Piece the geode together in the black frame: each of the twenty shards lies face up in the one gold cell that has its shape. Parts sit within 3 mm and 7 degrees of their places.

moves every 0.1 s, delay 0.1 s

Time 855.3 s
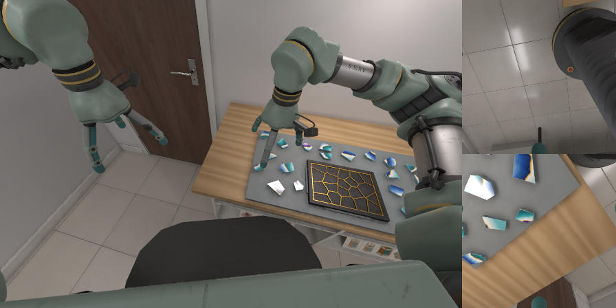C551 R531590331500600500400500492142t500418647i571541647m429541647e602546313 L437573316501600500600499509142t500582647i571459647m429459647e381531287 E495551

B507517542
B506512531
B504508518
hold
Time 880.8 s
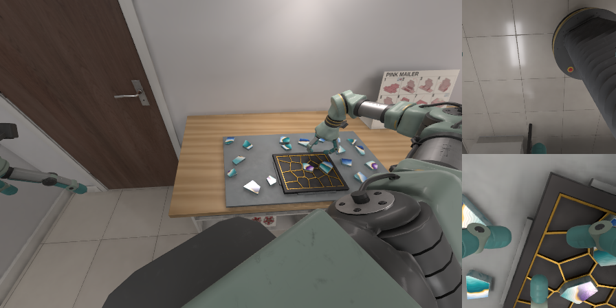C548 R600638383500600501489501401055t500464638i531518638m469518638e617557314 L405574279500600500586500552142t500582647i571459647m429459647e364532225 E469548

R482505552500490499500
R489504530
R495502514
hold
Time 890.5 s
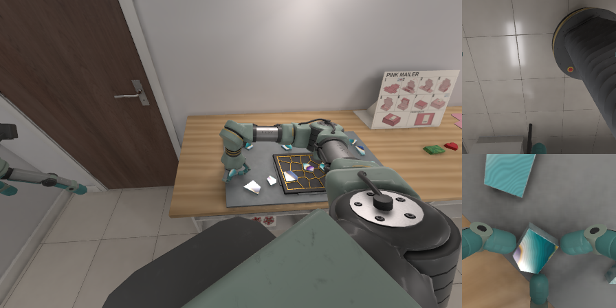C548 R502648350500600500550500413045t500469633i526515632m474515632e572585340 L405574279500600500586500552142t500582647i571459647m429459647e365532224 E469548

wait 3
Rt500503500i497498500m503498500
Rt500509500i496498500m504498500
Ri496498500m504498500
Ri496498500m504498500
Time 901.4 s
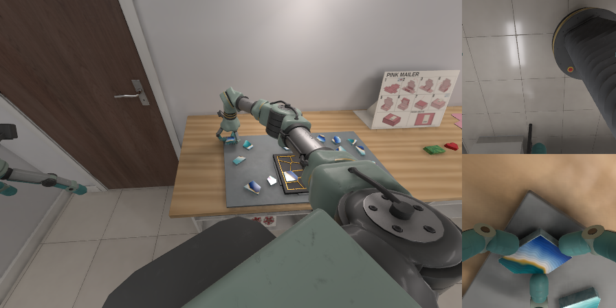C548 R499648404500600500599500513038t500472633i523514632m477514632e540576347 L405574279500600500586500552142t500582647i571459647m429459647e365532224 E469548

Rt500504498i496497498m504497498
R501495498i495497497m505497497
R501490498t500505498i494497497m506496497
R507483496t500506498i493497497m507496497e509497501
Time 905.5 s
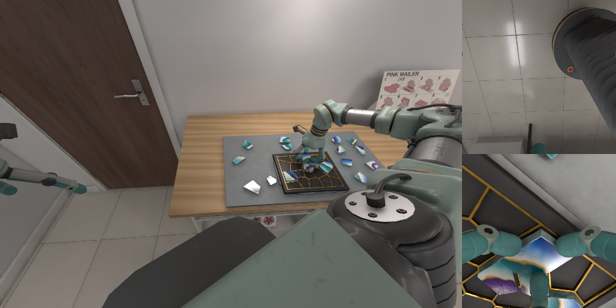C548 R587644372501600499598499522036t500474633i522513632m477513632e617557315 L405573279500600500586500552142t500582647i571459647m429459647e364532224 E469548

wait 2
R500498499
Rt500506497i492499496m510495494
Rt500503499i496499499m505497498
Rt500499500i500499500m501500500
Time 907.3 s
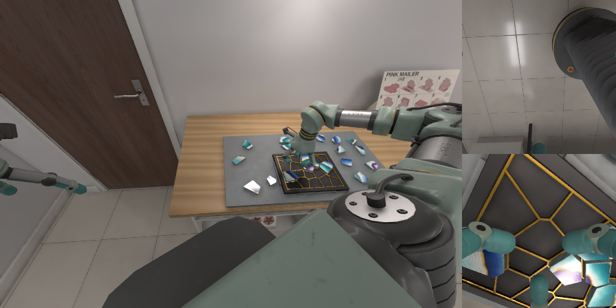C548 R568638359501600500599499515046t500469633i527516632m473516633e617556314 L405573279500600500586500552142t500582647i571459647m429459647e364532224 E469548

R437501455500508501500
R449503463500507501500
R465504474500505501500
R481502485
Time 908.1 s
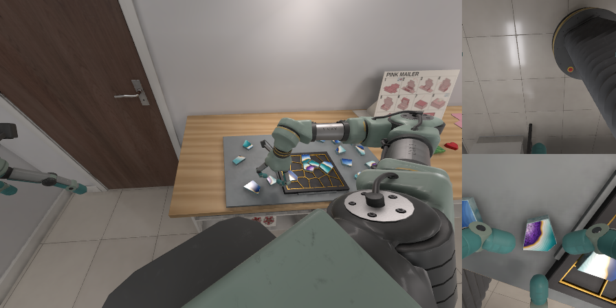C548 R543640342500600500600500503046t500469633i527516632m473516633e609566322 L405573279500600500586500552142t500582647i571459647m429459647e364532225 E469548

R500504499t500503500i498499500m502499500
R500509499500501500500t500501500i497498499m503498499
R500515499t500502500i498499500m502499500
R500516499
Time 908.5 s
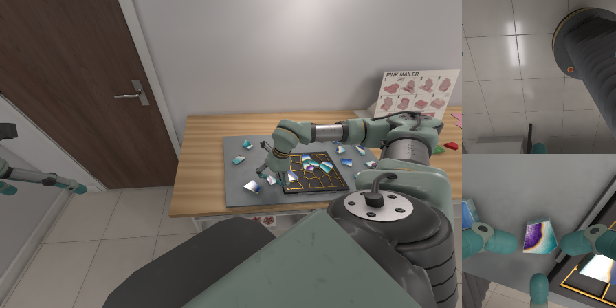C548 R543642342500600500600500503042t500470633i525514632m475514632e609566322 L405573279500600500586500552142t500582647i571459647m429459647e364532225 E469548

R500515499
R500512498
R499507499
R500503498
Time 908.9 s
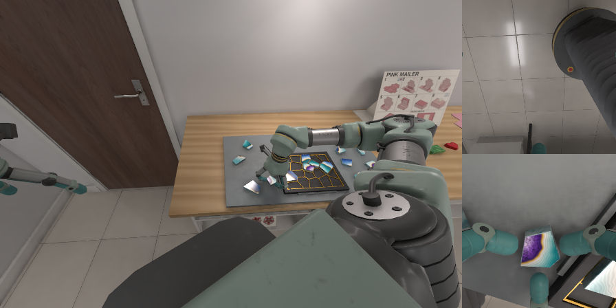C548 R543647342500600500600500502041t500471633i525514632m475514633e608568323 L405573279500600500586500552142t500582647i571459647m429459647e364532224 E469548

hold
hold
R500499499
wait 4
R500499500
hold
hold
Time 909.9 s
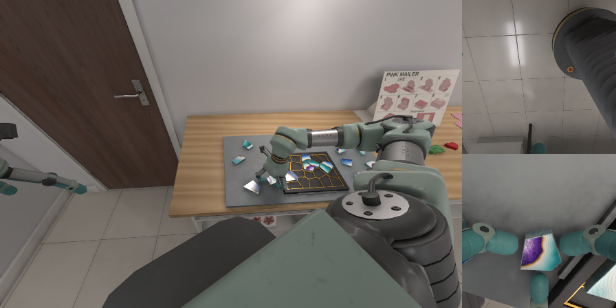C548 R543647342500600500600500502041t500471633i525514632m475514633e608569323 L405573279500600500586500552142t500582647i571459647m429459647e364532225 E469548

hold
Rt500505500i497498500m504498500
Ri496498500
Rt500505500i496498500m504497500
Rt500503500i496498500m504497500
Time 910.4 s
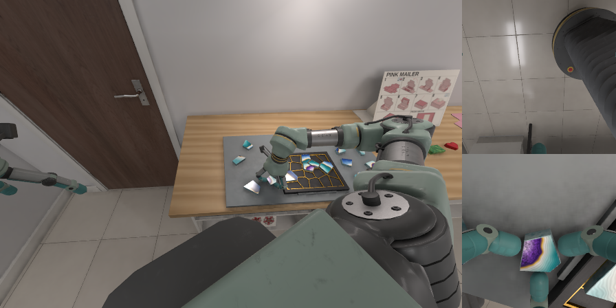C548 R543648342500600500600500502035t500475633i522513632m478513633e608569323 L405573279500600500586500552142t500582647i571459647m429459647e364532225 E469548

Rt500503500i496497500m504498500
Rt500498500i500499500m501500500
Rt500501498i496498498m504498497
Rt500503497i494497496m507496495
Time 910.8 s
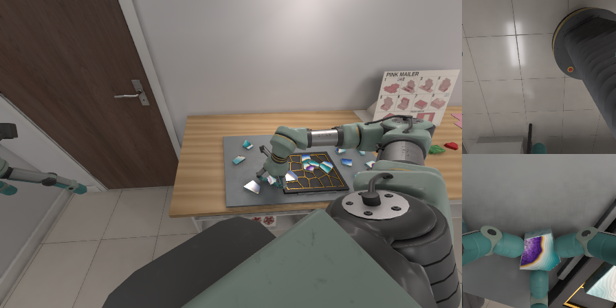C548 R543647342500600500600500502030t500476633i520511633m480512633e608569323 L405573279500600500586500552142t500582647i571459647m429459647e364532225 E469548

R500498499t500502498i496498497m504498497
R500493498
R501487498500502500500t500503498i495497497m504498498
R507480500500510500500t500504498m505497498
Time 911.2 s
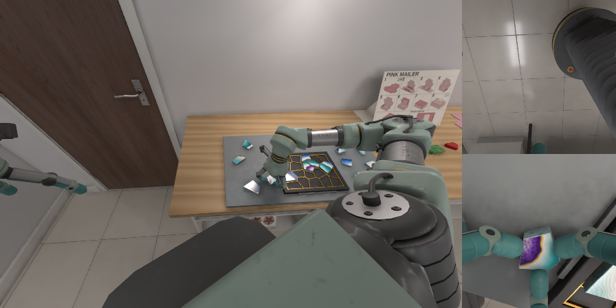C548 R543647342500600500600500502029t500476632i520511632m481511632e608569323 L405573279500600500586500552142t500582647i571459647m429459647e364532224 E469548

R514476501500521500500i494496497m506497497
R524477503500536500500t500505498
R532481504500548500500
R540488505500558500500i493496496
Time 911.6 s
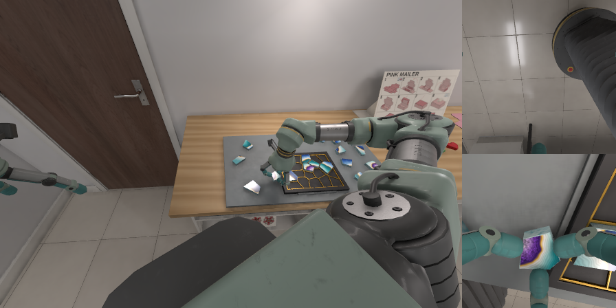C548 R548640342500600500597500476029t500476632i520511632m482511632e611564320 L405573279500600500586500552142t500582647i571459647m429459647e364532224 E469548

R543493506500564500500t500506497i492495495m506496496
R545497506500567500500i491494495m508495496
R545498506500568500500t500507496i490494494m509494495
R546498506500568499500
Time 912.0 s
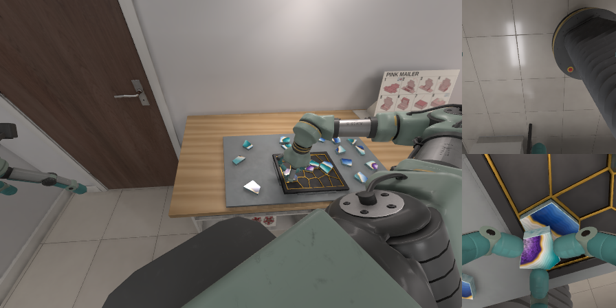C548 R561638345500600500558500419029t500476632i520511632m482511632e618556313 L405573279500600500586500552142t500582647i571459647m429459647e364532225 E469548

R545498506500568499500
R544498506500566499500e511482482
R541499506501562500500e509488484
R535503505501553500500
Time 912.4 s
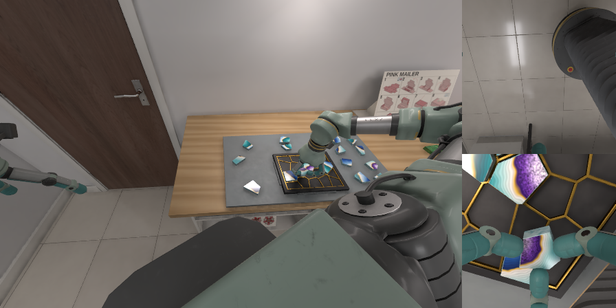C548 R576638347500600500487500401029t500476632i520511632m482511632e622548306 L405573279500600500586500552142t500582647i571459647m429459647e364532225 E469548

R527507503501541500500
R517507501500526500500
Rt500506497i492495495m506495496
Rt500505497i493496496m505496497
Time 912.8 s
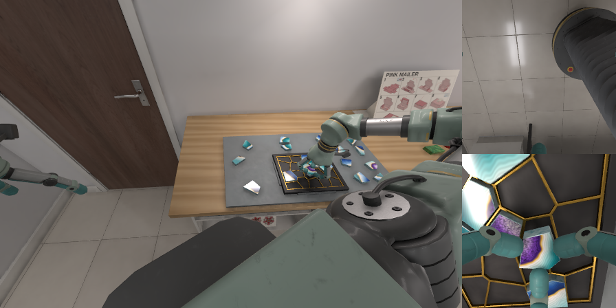C548 R584641349500600500446500416029t500476632i520511632m482511632e624546303 L405574279500600500586500552142t500582647i571459647m429459647e364532225 E469548

hold
hold
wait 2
R499501498
R499503498501501501500
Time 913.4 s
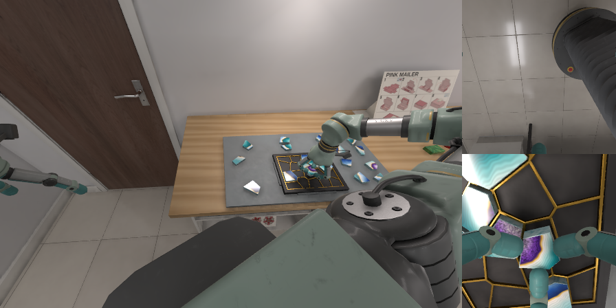C548 R585641349500600500444500417029t500476632i520511632m482511632e624546303 L405574279500600500586500552142t500582647i571459647m429459647e364532225 E469548

R499506498
R499507498
R499507498
R499506498
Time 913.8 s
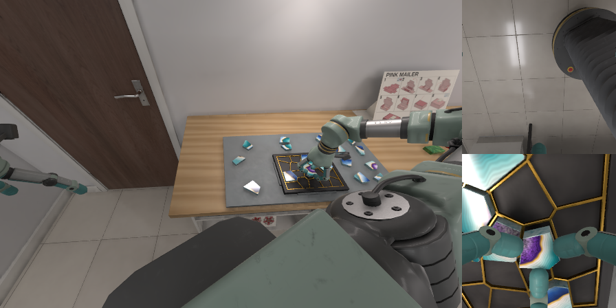C548 R584643349499600501443500418029t500476632i520511632m482511632e624546303 L405574279500600500586500552142t500582647i571459647m429459647e364532225 E469548

hold
R500501499
Ri494495496
hold
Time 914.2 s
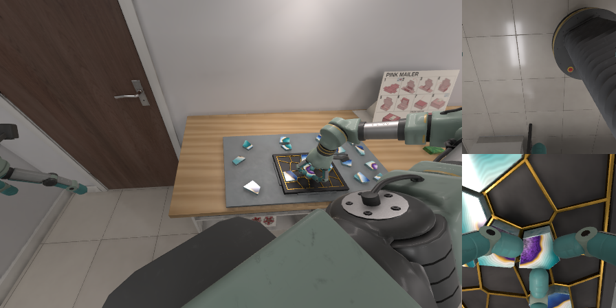C548 R584645348499600501443500418029t500476632i520511632m482511632e624547304 L405574279500600500586500552142t500582647i571459647m429459647e364532225 E469548

hold
R500498499t500503498i497497498m502498498
Rt500501500i499500500m500500501
R500497499t500498500i501501500m499501500
R500496499t500497500i503502500m497502500
R500492498t500495500i504502500m495503500
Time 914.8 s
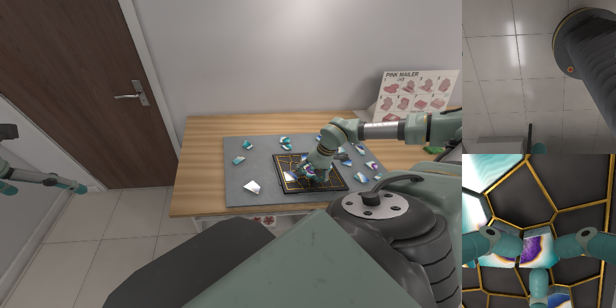C548 R584645349499600501443500418029t500476632i520511632m481511633e624547304 L405574279500600500586500552142t500582647i571459647m429459647e364532225 E469548

R500487499500501500500t500495500i505503500m494504500
R503483505500509499500t500497500m495503500
R507482513499520498500
R514485524498538497500
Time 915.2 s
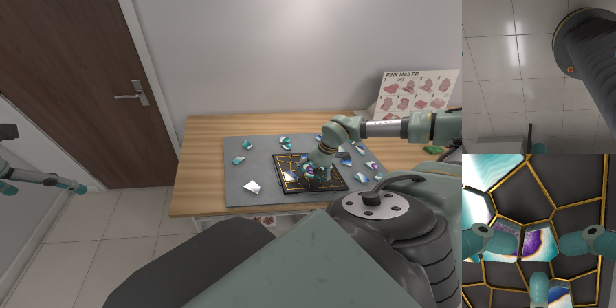C548 R585642349499600501441500419041t500470632i525514632m476514632e624546303 L405574279500600500586500552142t500582647i571459647m429459647e364532225 E469548

R520489532497550497500
R519496532498551497500
R516501526499542497500
R510502515499526497500
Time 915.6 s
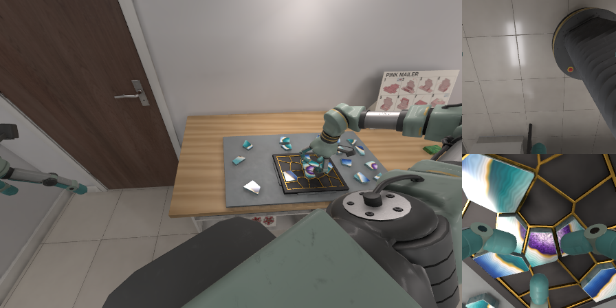C548 R590638358502600498411501454043t500470632i525515632m474515632e623548306 L405574279500600500586500552142t500582647i571459647m429459647e364532225 E469548

hold
R501499501
hold
hold
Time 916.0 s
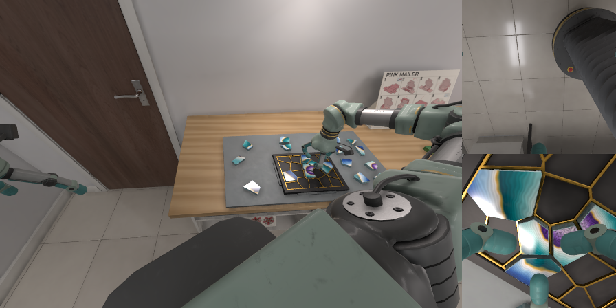C548 R593639362504600496403502476043t500470632i525515632m474515632e622550308 L405574279500600500586500552142t500582647i571459647m429459647e364532224 E469548

hold
R500506499t500498500i502501500m498501500
R500513499
R500515498
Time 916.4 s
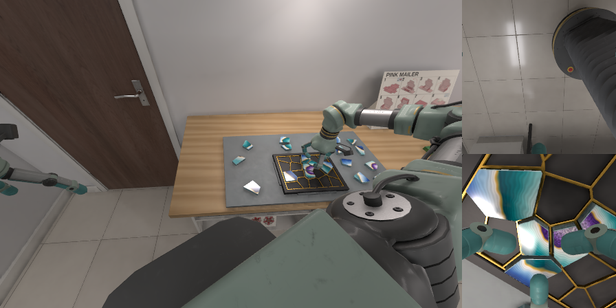C548 R593640362504600496403503476045t500469632i526515632m473516633e621551308 L405574279500600500586500552142t500582647i571459647m429459647e364532225 E469548

R500511498
R501506497
R502502496
R503499495
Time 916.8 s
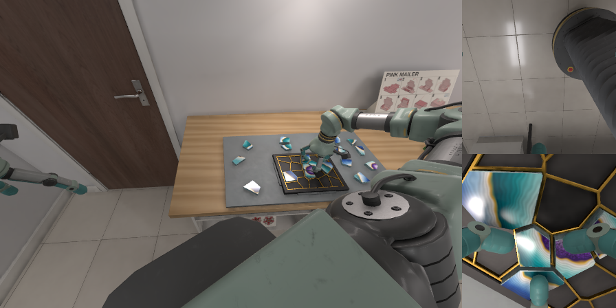C548 R593644362504600496403503476047t500468632i527516632m472516632e621552309 L405574279500600500586500552142t500582647i571459647m429459647e364532224 E469548

R503498495
R503498496
R502499496
R501498497
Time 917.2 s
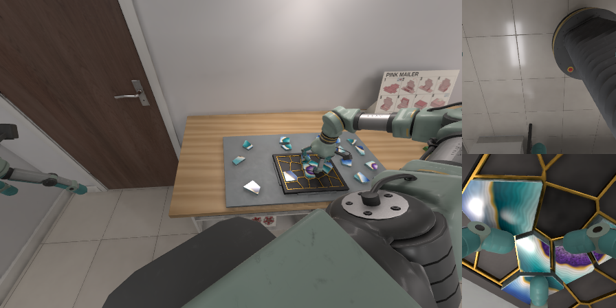C548 R594644361504600496403503476047t500468632i527516632m472516632e621552308 L405574279500600500586500552142t500582647i571459647m429459647e364532225 E469548

R500496498
R499491499
R498484500
R499477500503500502500
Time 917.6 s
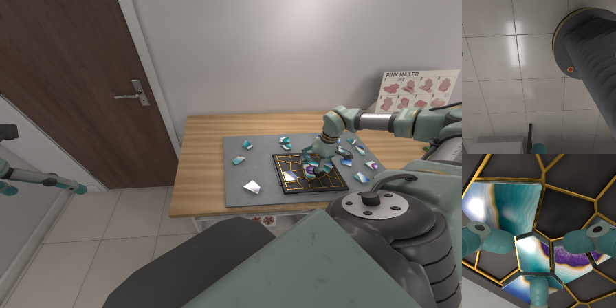C548 R594643360504600496403503476047t500468632i527516632m472516632e621551308 L405574279500600500586500552142t500582647i571459647m429459647e364532224 E469548

R500474499504500504500
R500480498504500504500
R500488498
hold
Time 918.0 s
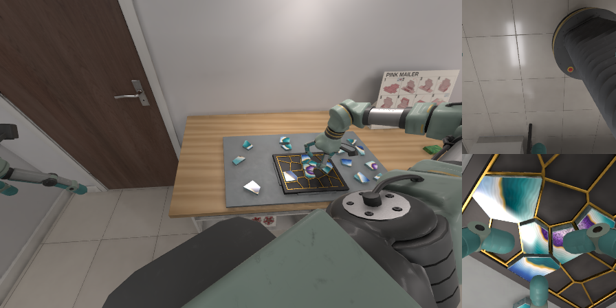C548 R594636361501600500403500476048t500468632i527516632m472516632e623547305 L405574279500600500586500552142t500582647i571459647m429459647e364532225 E469548

hold
hold
hold
R489499500500491500500t500501501i499499500m502499500
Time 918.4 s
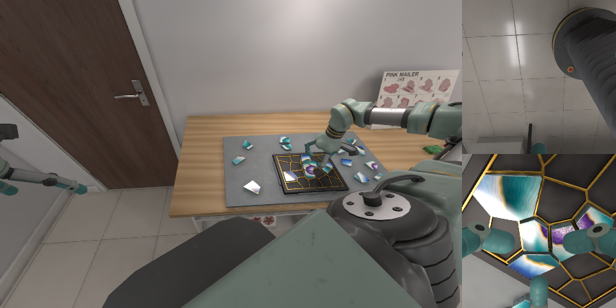C548 R594636361500600500403500476048t500468632i527516632m472516632e624547304 L405574279500600500586500552142t500582647i571459647m429459647e364532224 E469548

R476499502500479500500t500503499i495497498m505497498
R458500504500462500500t500501500i498499499m502499499
R444501506500449500500t500503498i495498498m505497498
R433501507500439500500t500499501i500500501m500500501
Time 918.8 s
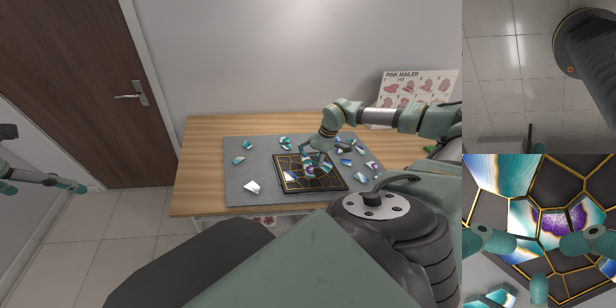C548 R585636362500600500413500452042t500470632i524514631m475514631e622549307 L405574279500600500586500552142t500582647i571459647m429459647e364532225 E469548

R427501508500434500500t500501500i497498500m503498500
R424500508501431500500t500499501i503502502m497502502
R423500508501430500500e460533541
R423501508501430500500i503502501e454529542
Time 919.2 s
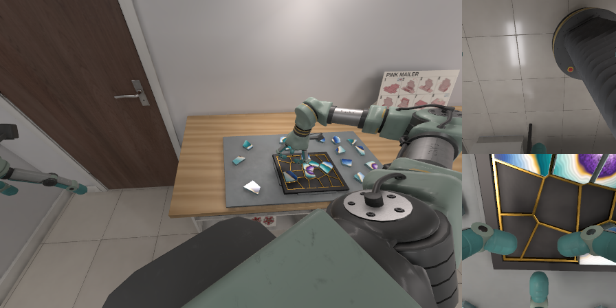C548 R562637365500600500468500405041t500470632i524514632m476514632e615559317 L405574279500600500586500552142t500582647i571459647m429459647e364532224 E469548

R423501509500430500500e448525543
R423500509500430500500e444519542
R423500508500430500500
R425500508501432500500
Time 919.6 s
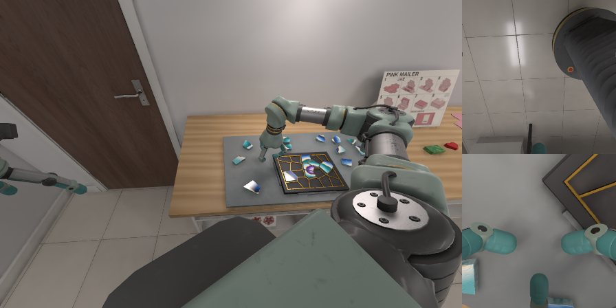C548 R537638368500600499544499410044t500470633i526515633m474515633e600568330 L405573279500600500586500552142t500582647i571459647m429459647e364532224 E469548

R430501507501435500500
R441503506501445500500
R454505504500457500500
R472504502500473500500
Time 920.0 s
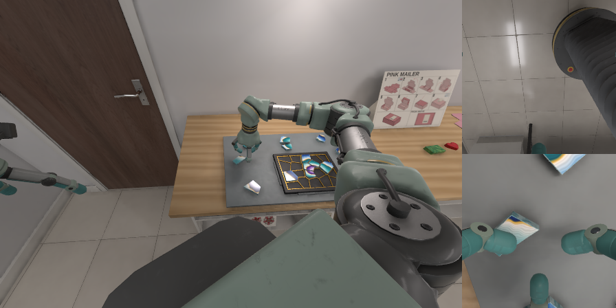C548 R516639371500600500592500460044t500470633i526515633m474515633e581570341 L405573279500600500586500552142t500582647i571459647m429459647e365532224 E469548

hold
hold
hold
hold
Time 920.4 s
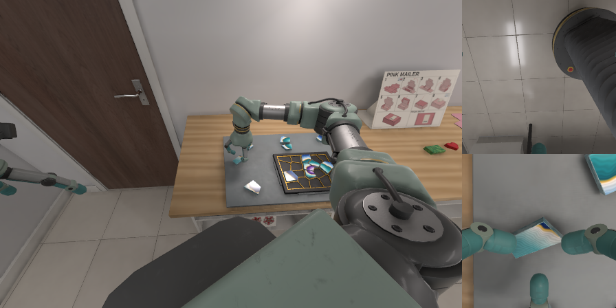C548 R511640371501600500597499476044t500470633i526515633m474515633e575570343 L405573279500600500586500552142t500582647i571459647m429459647e365532224 E469548

hold
R499510499
R499520499500501500500
R499523499
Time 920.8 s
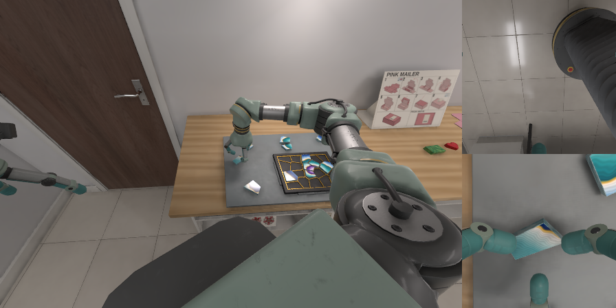C548 R510641371500600500597500476044t500470633i526515633m474515633e575570344 L405573279500600500586500552142t500582647i571459647m429459647e365532224 E469548

R500518499
hold
R501504499
hold
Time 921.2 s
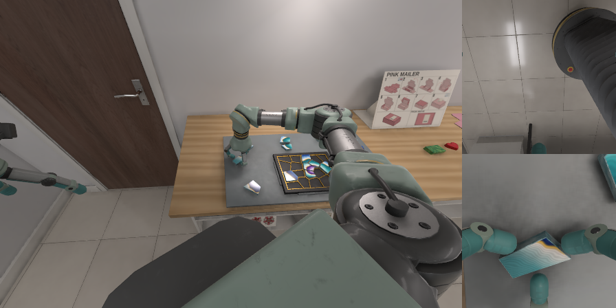C548 R510647371500600500597499475044t500470633i526515633m474515633e573574343 L405573279500600500586500552142t500582647i571459647m429459647e365532224 E469548

hold
hold
Rt500502500i497498500m504498500
Rt500509500i496497500m504497500
Rt500506500i496497500m505497500
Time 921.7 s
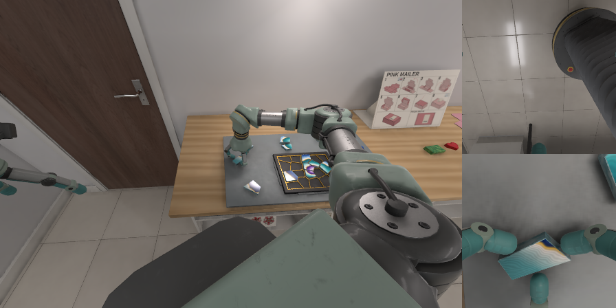C548 R510647371500600500597500475041t500471633i525514633m476514633e573574343 L405573279500600500586500552142t500582647i571459647m429459647e365532224 E469548

Rt500504500i496498500m505497500
Rt500498500i499500500m501499500
Rt500501498i496498497m504497497
Rt500505497i492496495m508495494
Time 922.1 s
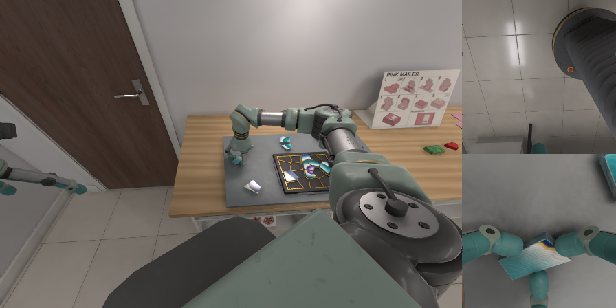C548 R510647371500600500597500475033t500475633i522512633m479512633e573574343 L405573279500600500586500552142t500582647i571459647m429459647e365532224 E469548

Rt500507496i490494494m510494493
R500498499t500505498i495497498m507496496
R500493498
R502486497500501500500t500505497
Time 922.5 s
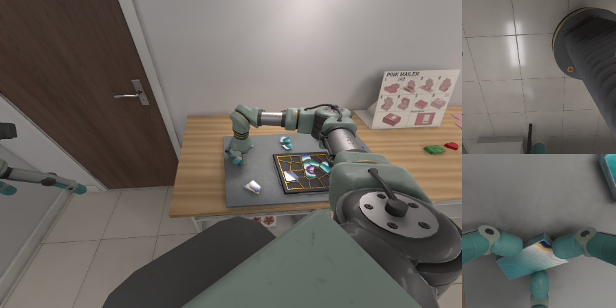C548 R510647371500600500597500475031t500475632i519510631m480512632e574574343 L405573279500600500586500552142t500582647i571459647m429459647e365532224 E469548

R510479492500504500500m506495496
R522475485500507500500
R540477474500513500500
R556481465500517500500
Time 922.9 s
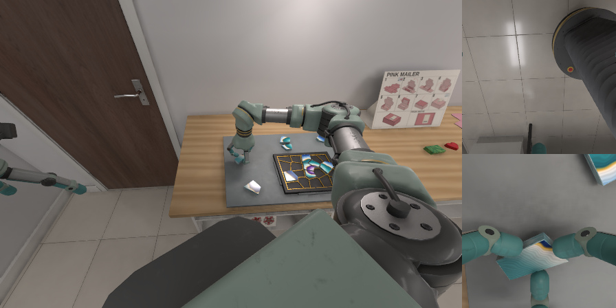C548 R514641369500600500596500471031t500475632i519511631m480513632e577571342 L405573279500600500586500552142t500582647i571459647m429459647e365532224 E469548

R566489458500521500500
R570494455500522500500m506494496
R571497454500523500500t500506497i494498497m507493495
R571498454500523500500t500505497i496499498m505494496
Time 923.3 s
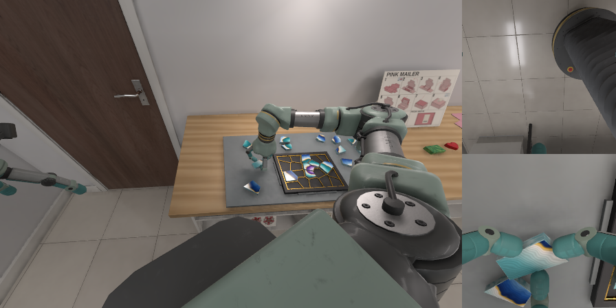C548 R535638356500600501587500450031t500475632i519511631m480512632e597567333 L405573279500600500586500552142t500582647i571459647m429459647e364532224 E469548

R570498454500522500500
R568499455499522500500m506494496
R558503461499518500500
R544507470499514500500
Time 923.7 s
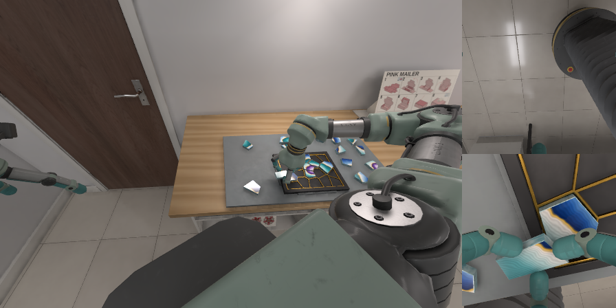C548 R557638342500600500571500430031t500476632i519511631m479512632e616558316 L405573279500600500586500552142t500582647i571459647m429459647e364532224 E469548

R526507482500509500500
R513504491
hold
R501499498
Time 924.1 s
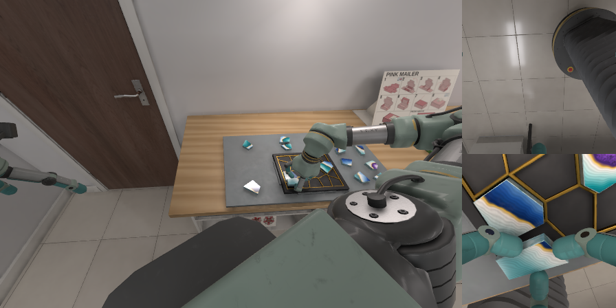C548 R566641336500600500564500423031t500476632i519511631m479512632e622551307 L405573279500600500586500552142t500582647i571459647m429459647e364532225 E469548

hold
hold
hold
R501501499500497500500i498499499m506493496
R502503500500494500500
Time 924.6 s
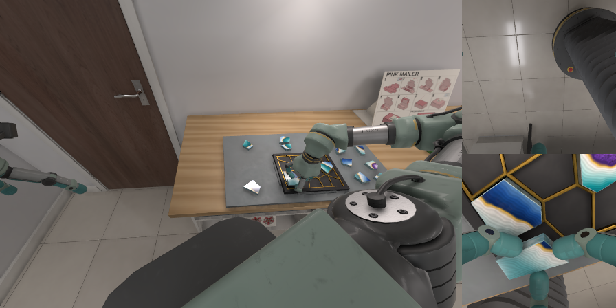C548 R567641336500600500564500423031t500476632i519511631m479512632e623550306 L405573279500600500586500552142t500582647i571459647m429459647e364532225 E469548

R502506500500494500500
R501508500
R500508500
R500506499
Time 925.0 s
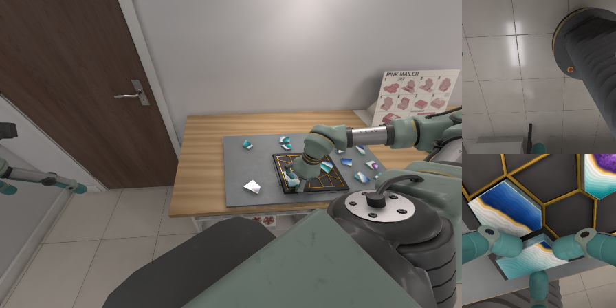C548 R567643336500600500568500426031t500475632i519511631m479512632e622551307 L405573279500600500586500552142t500582647i571459647m429459647e364532225 E469548

R500503499
Rt500506496m507492495
Ri498498499
hold
